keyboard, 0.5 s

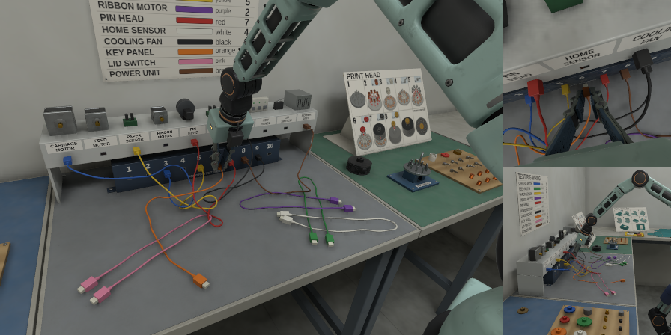R -66 401 739, -19 91 38, 89 0 45, 15. Base. Camera 1263, 3 49 87, 100 -6 0

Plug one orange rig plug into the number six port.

> a6 f5 w11 x15
